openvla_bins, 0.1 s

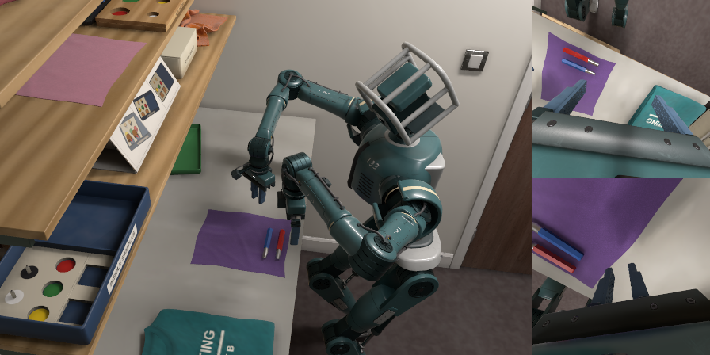R -28 67 1800, -3 77 64, -67 -49 55, 25. L 71 130 1469, -3 76 65, 6 65 -76, 110. Base. Camera 2166, 3 -76 -65

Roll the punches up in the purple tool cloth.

128 128 128 128 128 128 57 128 128 128 128 128 128 255 130 132 123
